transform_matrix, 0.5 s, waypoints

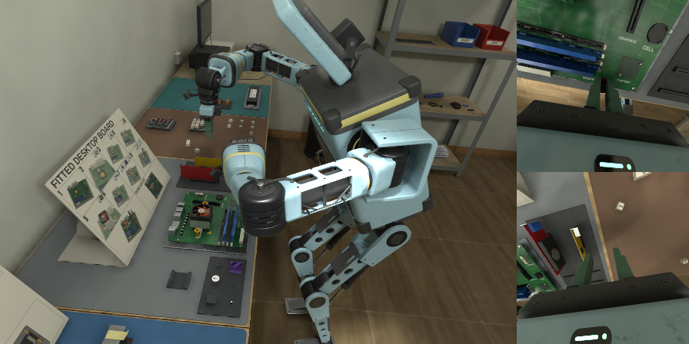R 474 -275 131, 0 0 -100, -21 -98 0, 36. L 371 60 44, -6 2 -100, -20 -98 0, 10. Base. Camera 492 896 764, -15 -81 -57, -99 14 7
right matrix: 0.978 -0.207 -0.001 0.474 -0.207 -0.978 0.000 -0.275 -0.001 0.001 -1.000 0.131; gripper: 0.036
left matrix: 0.977 -0.205 -0.064 0.371 -0.204 -0.979 0.016 0.060 -0.066 -0.003 -0.998 0.044; gripper: 0.010
base: 0.000 0.000 0.000

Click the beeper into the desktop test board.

left matrix: 0.977 -0.205 -0.065 0.372 -0.204 -0.979 0.016 0.060 -0.067 -0.003 -0.998 0.031; gripper: 0.000
